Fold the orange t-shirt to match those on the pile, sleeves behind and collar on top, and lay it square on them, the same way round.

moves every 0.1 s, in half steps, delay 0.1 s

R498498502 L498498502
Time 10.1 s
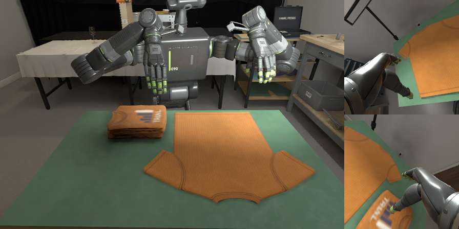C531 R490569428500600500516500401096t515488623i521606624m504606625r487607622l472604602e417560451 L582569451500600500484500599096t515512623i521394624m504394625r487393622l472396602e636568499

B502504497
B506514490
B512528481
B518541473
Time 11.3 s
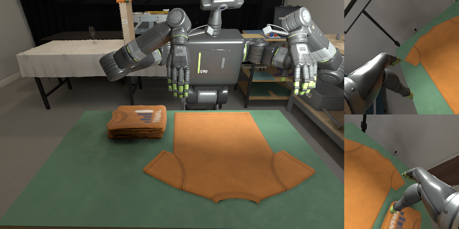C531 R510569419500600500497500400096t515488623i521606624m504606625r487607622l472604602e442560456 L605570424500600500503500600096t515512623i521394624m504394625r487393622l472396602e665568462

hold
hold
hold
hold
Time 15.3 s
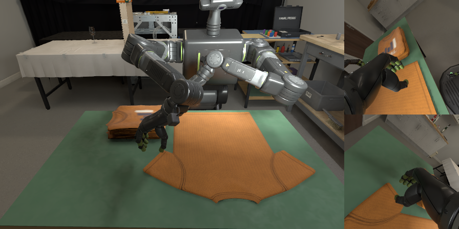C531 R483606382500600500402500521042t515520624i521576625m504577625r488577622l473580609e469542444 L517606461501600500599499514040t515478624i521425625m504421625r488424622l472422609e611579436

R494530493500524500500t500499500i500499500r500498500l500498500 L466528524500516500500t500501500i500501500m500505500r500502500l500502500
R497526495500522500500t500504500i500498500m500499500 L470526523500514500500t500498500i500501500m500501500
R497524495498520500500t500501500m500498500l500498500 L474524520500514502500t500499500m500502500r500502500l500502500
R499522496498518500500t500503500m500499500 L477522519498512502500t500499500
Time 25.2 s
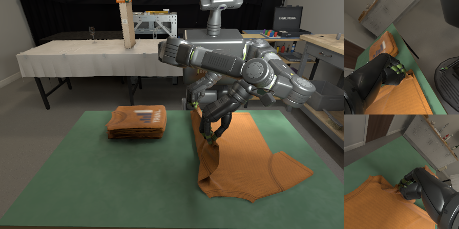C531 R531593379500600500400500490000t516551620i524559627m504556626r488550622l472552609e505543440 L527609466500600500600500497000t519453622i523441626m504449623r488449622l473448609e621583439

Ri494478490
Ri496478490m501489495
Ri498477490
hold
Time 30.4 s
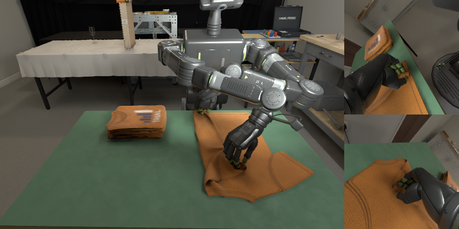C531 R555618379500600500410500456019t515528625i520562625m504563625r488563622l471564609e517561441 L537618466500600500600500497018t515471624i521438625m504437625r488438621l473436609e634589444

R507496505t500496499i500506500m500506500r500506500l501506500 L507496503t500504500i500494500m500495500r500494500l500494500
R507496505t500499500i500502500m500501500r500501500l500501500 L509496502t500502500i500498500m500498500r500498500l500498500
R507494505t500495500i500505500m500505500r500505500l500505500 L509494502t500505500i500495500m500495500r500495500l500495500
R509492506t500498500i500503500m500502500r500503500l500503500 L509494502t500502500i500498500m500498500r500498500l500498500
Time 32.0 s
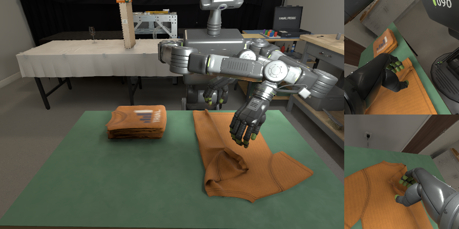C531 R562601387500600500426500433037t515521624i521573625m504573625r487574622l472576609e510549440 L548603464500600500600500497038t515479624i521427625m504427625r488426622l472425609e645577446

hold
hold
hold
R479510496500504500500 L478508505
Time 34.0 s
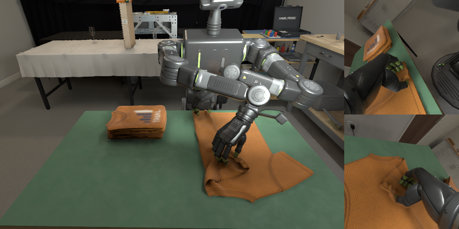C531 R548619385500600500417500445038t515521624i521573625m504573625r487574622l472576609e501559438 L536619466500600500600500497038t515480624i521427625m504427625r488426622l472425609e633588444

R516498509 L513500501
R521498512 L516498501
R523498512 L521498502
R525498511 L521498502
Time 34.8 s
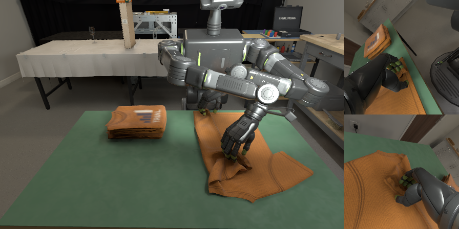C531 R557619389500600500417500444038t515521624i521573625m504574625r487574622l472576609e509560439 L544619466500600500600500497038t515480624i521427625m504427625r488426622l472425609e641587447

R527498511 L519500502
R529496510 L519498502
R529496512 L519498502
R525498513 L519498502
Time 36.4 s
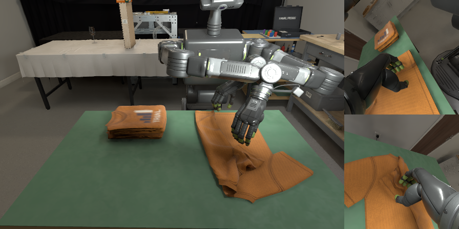C531 R566606397500600500436500423038t515521624i521573625m504574625r487574622l472576609e506552439 L557608458500600500600500504038t515480624i521427625m504427625r488426622l472425609e656577454

L501486494
hold
hold
hold
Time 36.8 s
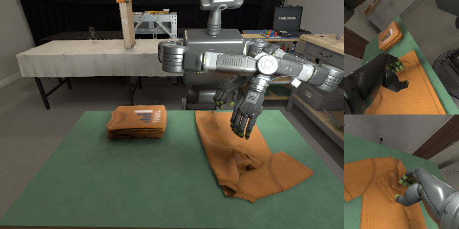C531 R565601398500600500441500419038t515521624i521573625m504574625r487574622l472576609e503549439 L558604456500600500600500506038t515480624i521427625m504427625r488426622l472425609e657575454

R490498492498506500500
R481498479498510498500
R475500470496514499500
R473500467495518497500m500499500
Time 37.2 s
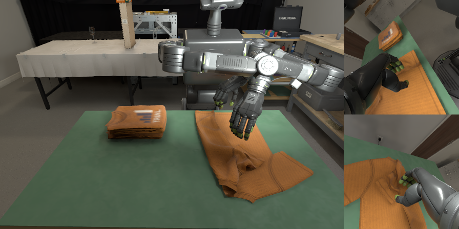C531 R563601396500600499438500422038t515521624i521573625m504574625r487574622l472576609e503549439 L558604456500600500600500506038t515480624i521427625m504427625r488426622l472425609e657575454

R472502463493520497500
R469504460493522497500
R469506461491522498500
R469508461491524498500t501501500l500499500
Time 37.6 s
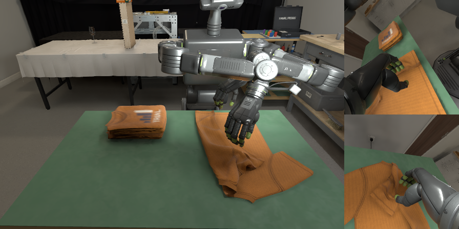C531 R558602388502600495428498431037t515520624i521573625m504573625r487574622l472576609e502550439 L558604456500600500600500506038t515480624i521427625m504427625r488426622l472425609e657575454

R470510463491526498500
R472512465493526497500
R475514468491526498500
R480518472491524498500r500499500
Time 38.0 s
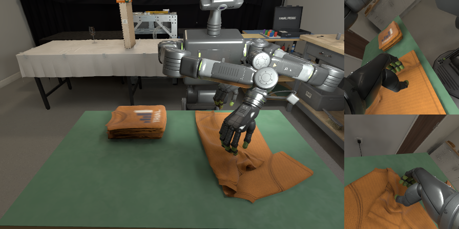C531 R552605379502599490416496445037t515521624i521573625m504573625r487574622l472575609e504552439 L558604456500600500600500506038t515480624i521427625m504427625r488426622l472425609e657575454

R483522477494518499500
R484526481498510498500
R486536484
R489542488e506540499
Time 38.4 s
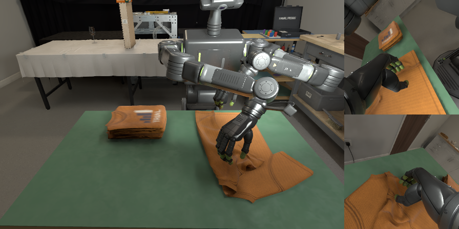C531 R548610374501599486410495457036t515521624i521573625m504573625r487573622l472575609e507556439 L558604456500600500600500506038t515480624i521427625m504427625r488426622l472425609e657575454

R494540491498500500500e506544501
R495534495e506536501
R495520497
hold
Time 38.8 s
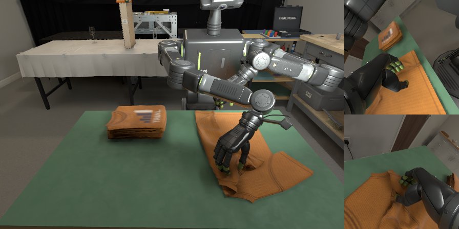C531 R547618371501599486410495457036t515521624i521573625m504573625r487573622l472575609e508564439 L558604456500600500600500506038t515480624i521427625m504427625r488426622l472425609e657575454

hold
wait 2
Rr500497500l500497500
Rt500507499i500497500m500498500r500495500l500495500
Rt501515497i500493499m500496499
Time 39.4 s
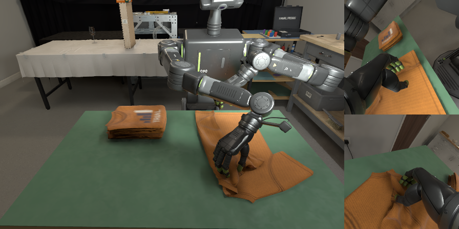C531 R547619371501599485410495457036t515521624i521573625m504573625r487571622l472573609e508564439 L558604456500600500600500506038t515480624i521427625m504427625r488426622l472425609e657575454

Rt501520495i500490498m500494498r500497500l500497500
Rt501517496i500491498m500494499r500497500l500497500
Ri500493498m500495499r500496500l500496500
Rt500506499i500495500m500496500r500496500l500496500
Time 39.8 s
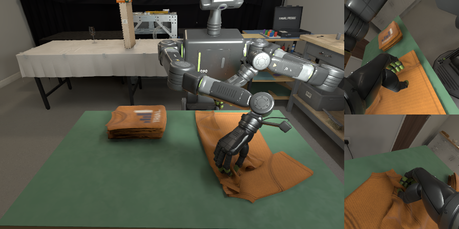C531 R547619371501599485410495457008t516541620i521562623m504566624r487567622l472569609e508564439 L558604456500600500600500506038t515480624i521427625m504427625r488426622l472425609e657575454

Rt500504499i500495500m500496500r500496500l500496500
Rt500504499m500496500r500496500l500496500
Rt501505499i500495499m500496500r500496500l500496500
Rt501506498i500494498m500496499r500496500l500496500
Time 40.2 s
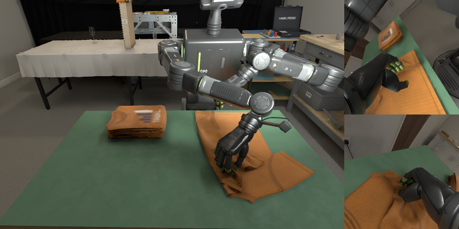C531 R547619371501599485410495457002t516543620i521560624m504562624r487562622l472564609e508564439 L558604456500600500600500506038t515480624i521427625m504427625r488426622l472425609e657575454

Rt501507498m501496499
Ri499493498r500497500l501497500
Rt501508497
Ri499492498m500496499
Rl500499500
Rm500496499r500499500
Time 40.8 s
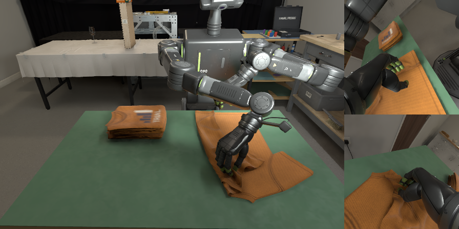C531 R547619371501599485410495457001t516543621i521560625m504560624r487557622l473559609e508564439 L558604456500600500600500506038t515480624i521427625m504427625r488426622l472425609e657575454

Rt501509497m500496499l500499500
Ri500491497r500498500
Rm500495498l500499500
Rt501510496m500495498l500499500
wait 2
R494490501500502500500
R490482500500504498500
R485476497500506498500
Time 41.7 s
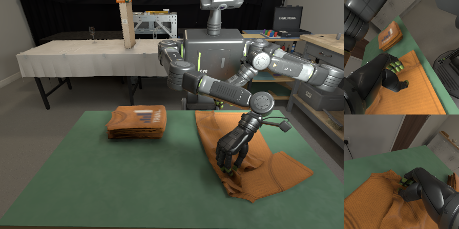C531 R546618371501599485410495458001t516543621i521560625m504559625r487556622l473557609e508564439 L558604456500600500600500506038t515480624i521427625m504427625r488426622l472425609e657575454

R483476495500506498500
R478478492500506498500
R474480491497508496500
R471486490497510496500
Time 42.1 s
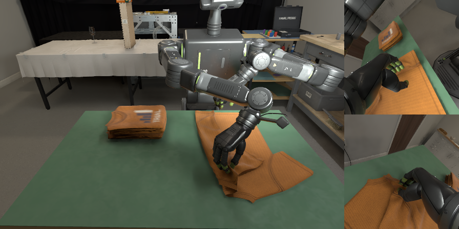C531 R543614369502599485408496462001t516543621i521560625m504559625r487556622l473557609e506562439 L558604456500600500600500506038t515480624i521427625m504427625r488426622l472425609e657575454

R471492490497512496500
R469494488497514496500
R469496488497514496500
R471496488499512496500
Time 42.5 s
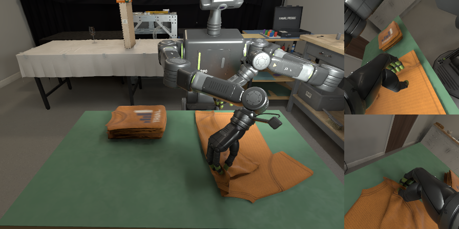C531 R537613366503598483405498470001t516543621i521560625m504559625r487555622l473557609e504561438 L558604456500600500600500506038t515480624i521427625m504427625r488426622l472425609e657575454

R471498488499510496500
R475498489498508498500
R480498492498508498500
R489496496
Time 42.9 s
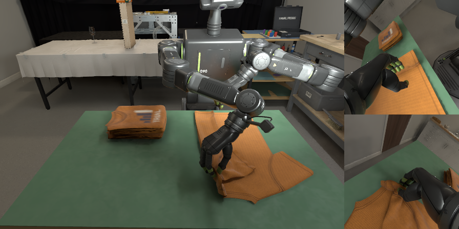C531 R532613364504598482403499477001t516543621i521560625m504559625r487555622l473557609e503561438 L558604456500600500600500506038t515480624i521427625m504427625r488426622l472425609e657575454

hold
hold
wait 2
R492498502500502500500
R486500501500504500500
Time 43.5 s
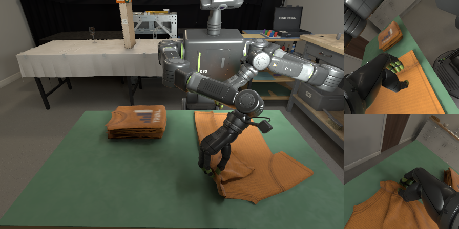C531 R531613363504598481402500478001t516543621i521560625m504559625r487555622l473557609e503561438 L558604456500600500600500506038t515480624i521427625m504427625r488426622l472425609e657575454

R479502498498508498500
R477504499498508498500
R475504497498508500500
R475506499498510500500
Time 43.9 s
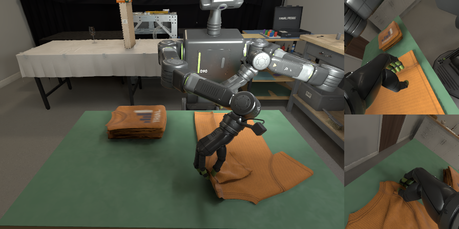C531 R527613362503598480401500483001t516543621i521560625m504559625r487555622l473557609e501562438 L558604456500600500600500506038t515480624i521427625m504427625r488426622l472425609e657575454

R475508499498512500500
R475510499500510500500
R477510499500508500500
R480510500500508500500
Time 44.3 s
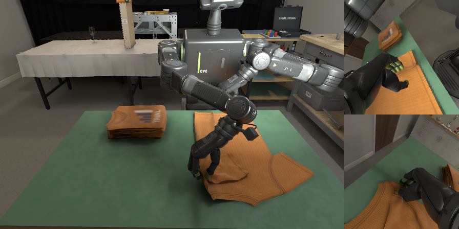C531 R523616362502598480400500490001t516543621i521560625m504559625r487556622l473557609e501563438 L558604456500600500600500506038t515480624i521427625m504427625r488426622l472425609e657575454

R484510501500508500500
R488508502500506500500
R492504502
hold
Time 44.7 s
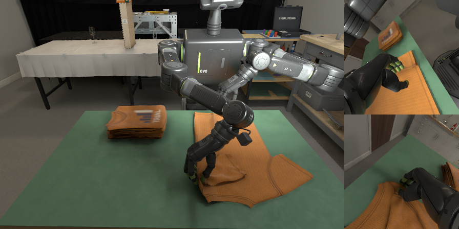C531 R520618361501598480400500495001t516543621i521560625m504559625r487556622l473557609e501564438 L558604456500600500600500506038t515480624i521427625m504427625r488426622l472425609e657575454

hold
hold
R496498503500502492500
R495498503501502485500
R492498502504500479500
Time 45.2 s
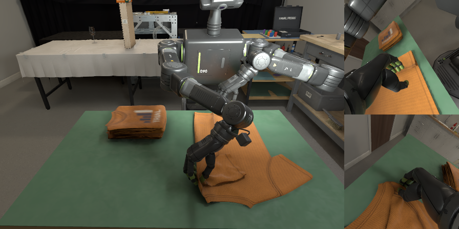C531 R520618361502598480400501496001t516543621i521560625m504559625r487556622l473557609e500565438 L558604456500600500600500506038t515480624i521427625m504427625r488426622l472425609e657575454

R494496501505498474500 L496498503
R492498502504500471500i499490497
R492498502504500469500
R490500502506500468500r500499499
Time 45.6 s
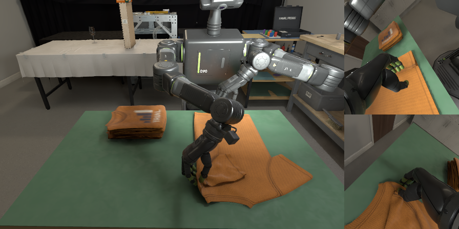C531 R519618361519597482402518496001t516543621i521560625m504559625r487556622l473557609e493564438 L558604456500600500600500506038t515480624i521427625m504427625r488426622l472425609e657575454

R492498502507500466500t501511496m500495498l500499500
R492498502507500466500
R492498500505500466500r500499500
R492498502504500471500
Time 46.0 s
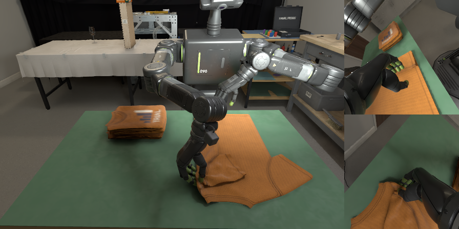C531 R519618361541590487409541498001t516543622i520559625m504559625r487555621l473556609e485565438 L558604456500600500600500506038t515480624i521427625m504427625r488426622l472425609e657575454

R492500502504500472500m501495498
R495500503503500477500
R496498501502500481500
Rt501506498i500493498m500497499r500501500l500502500
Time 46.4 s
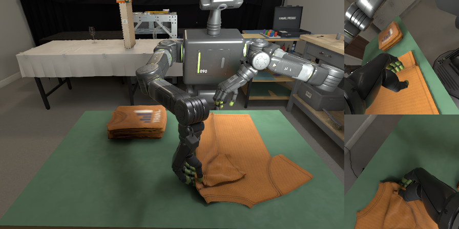C531 R518618361558581489418558499001t516543622i520559625m504559625r487555622l473556609e479568439 L557604456500600500600500506038t515480624i521427625m504427625r488426622l472425609e657575454

R501496504t500497501i500498499m500501500r500505500l500505500
R503496504t499488502i501504500m500505500r500508500l499509500
R505494503t499489502i501503500m500503500r500506500l500506500
R505494503t500485502i501509501m500508501r500509500l501508500
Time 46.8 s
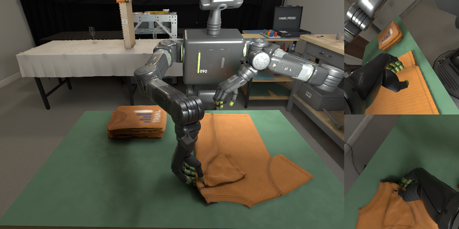C531 R518618361561578490421561499005t515539623i521559625m504560625r487559622l472561609e478568440 L557604456500600500600500506038t515480624i521427625m504427625r488426622l472425609e657575454

R505492503t500495501i500503501m500502501r500503500l501503500
R504494501t500493500i500506500m500506500r500507500l500507500
R504494501
hold
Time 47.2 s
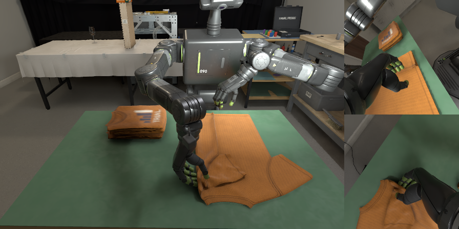C531 R519617361561579490421561499023t515528625i521566626m504566626r487566622l473568609e479568439 L557604456500600500600500506038t515480624i521427625m504427625r488426622l472425609e657575454

hold
R493494504
R484490503
R478486503
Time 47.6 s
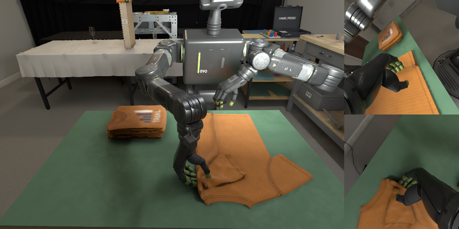C531 R520617361561579490421561499030t515524624i521569625m504569625r487570622l472572609e479567439 L557604456500600500600500506038t515480624i521427625m504427625r488426622l472425609e657575454

R476484503
R474478503
R474474503
R476466503
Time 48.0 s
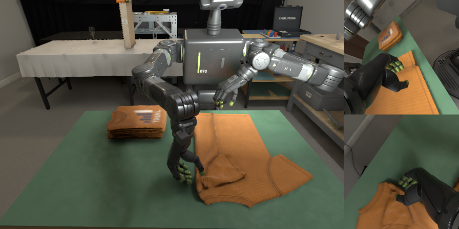C531 R515614361561579490421561499030t515524624i521569625m504569625r487570622l472572609e475566440 L557604456500600500600500506038t515480624i521427625m504427625r488426622l472425609e657575454

R478462503
R484456503
R488456502
R495470503
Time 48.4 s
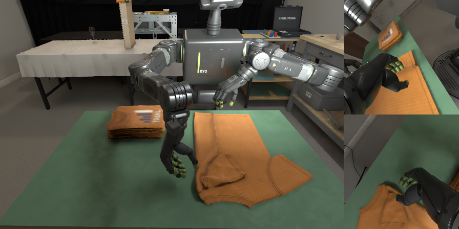C531 R511606361561578489421561499030t515524624i521569625m504569625r487570622l472572609e473562440 L557604456500600500600500506038t515480624i521427625m504427625r488426622l472425609e657575454

hold
hold
hold
R498498502
R498496502500498500500 L500498500
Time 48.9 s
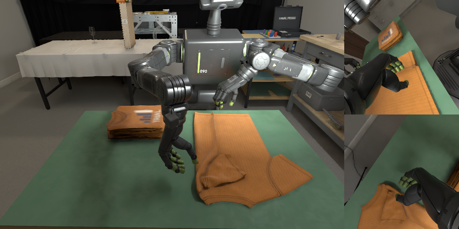C531 R510603361561578490421561499030t515524624i521569625m504569625r487570622l472572609e473561440 L557604456500600500600500506038t515480624i521427625m504427625r488426622l472425609e657575454

R499494506500494502500 L507494494500498500500
R500490510499490506500 L513490485
R501488512496488509500 L518488480500496500500
R501486514496486511500 L520488477500496500500
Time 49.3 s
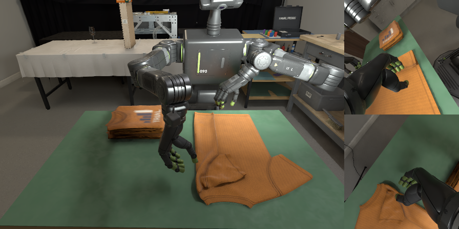C531 R510602362560580492420560496030t515524624i521569625m504569625r487570622l472572609e473560440 L559603454500600500600500507038t515480624i521427625m504427625r488426622l472425609e658575455

R503486514496486511500 L519488474500496500500
R503486516496484511500 L520486471500494500500
R504486518496482511500 L524486468500494498500
R504486520495482513500 L526486468498494498500t500499500m500501500r500501500
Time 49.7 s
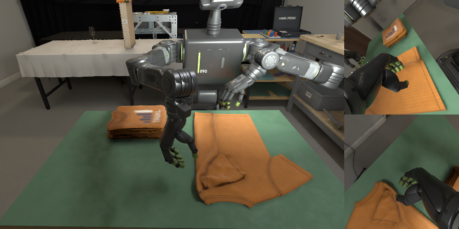C531 R510600365554584495416553486030t515524624i521569625m504569625r487570622l472572609e471559441 L563601448500600501600500510038t515480624i521427625m504427625r488426622l472425609e661573457

R504484520495482513500 L527488466498494500500i500501500
R507484521495480513500 L527490464500494500500
R507484521495478515500 L528490459500494500500
R509484523495478515500i500501500m500501500l500501500 L528490459500494500500l500501500
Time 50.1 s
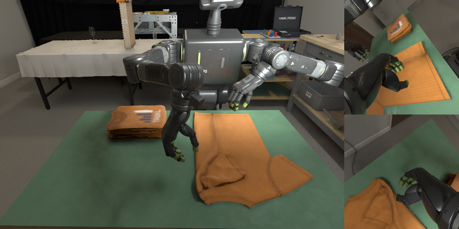C531 R511598369546589499415544473030t515524624i521569625m504569625r487570622l472572609e468557442 L569599441500600500599500514036t515479624i521427625m504428625r488427622l472425609e665572461

R509484525495476517500 L530490457500492500500
R510484527495476517500 L530492457500492500500
R512486528495476517500 L529494455500492498500
R512486528494474518500e494496501 L531494453500492498500
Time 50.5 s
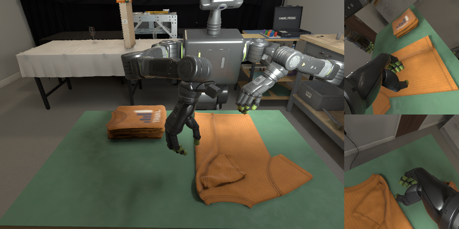C531 R512595373535594503416533457031t515524624i521570625m504570625r487570622l472572609e466554443 L575597432500600500598500519036t515479624i521428625m504428625r488427622l472425609e667572463

R512486530494472520500 L530494451498492500500i500501500e505492503
R513486532494474520500r500501500 L529494451498492500500i500499500r500501500
R515488534494474520500 L527496451500490500500t500495500i500502500m500502500
R518490535494472520500 L527498451500490500500t500499500i500501500m500501500
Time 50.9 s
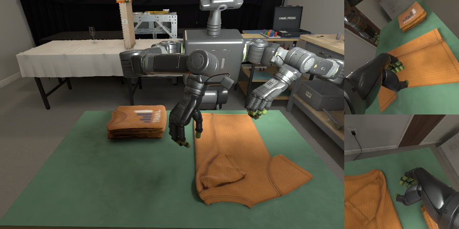C531 R515593379521598504422519441031t515524624i521570625m504570625r487570622l472572609e464553444 L581596421500600500597500525036t515479624i521428625m504428625r488427622l472425609e668571464

R518492537494470520500 L527498451500492500500i500501500
R518492537494470520500 L524498450500492498500l500501500
R518494539494468518500 L522500450500492498500
R517498539495466513500 L523502452498494498500
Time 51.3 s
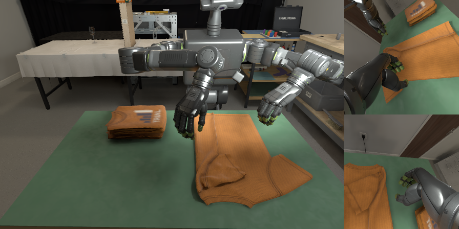C531 R518591386506600502434505425031t515524624i521570625m504570625r487571622l472572609e463550444 L587596411500600501595500531034t515477624i521429625m504429625r488428622l472426609e667571463

R519498541497464507500 L523506452498494500500
R519498543500462502500 L521512453498494500500
R524498546500460500500 L519516453500494500500
R526500548500460498500 L519518455500494500500
